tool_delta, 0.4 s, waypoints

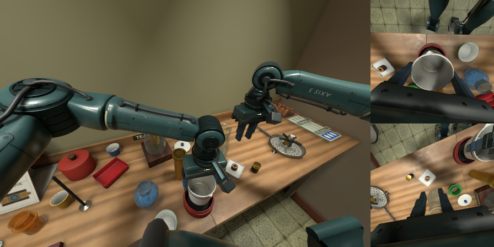R 209 297 331, 0 100 0, -96 0 -27, 30. L 51 386 208, 0 100 -1, -98 0 -19, 91. Base. Camera 1331, 0 59 81, 100 0 0

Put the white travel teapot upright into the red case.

R500500500 L495500511500500500491 B500500500
